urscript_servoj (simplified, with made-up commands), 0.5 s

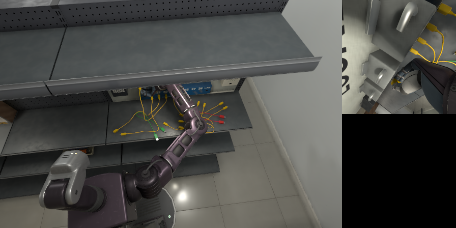R joints 69 59 -55 81 110 -67 127, 584 -225 1250, 43 90 -6, 8 -11 -99, 7, tips 12 29 105, 17 50 107, 2 49 106, -10 45 101, -23 41 92. Torso joints 837. Base. Camera -52 -219 2001, 48 -13 -87, -28 -96 -1
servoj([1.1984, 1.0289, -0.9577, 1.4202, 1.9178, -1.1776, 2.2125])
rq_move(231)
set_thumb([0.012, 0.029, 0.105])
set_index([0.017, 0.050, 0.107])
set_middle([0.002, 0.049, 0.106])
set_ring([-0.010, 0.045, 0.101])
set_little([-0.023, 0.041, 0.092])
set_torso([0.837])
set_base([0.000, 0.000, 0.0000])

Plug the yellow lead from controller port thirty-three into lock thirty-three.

servoj([1.2112, 1.0049, -0.9567, 1.3732, 1.9136, -1.1867, 2.1961])
rq_move(255)
set_thumb([0.018, 0.067, 0.083])
set_index([0.016, 0.023, 0.095])
set_middle([0.004, 0.036, 0.100])
set_ring([-0.010, 0.041, 0.100])
set_base([0.000, 0.000, 0.0002])
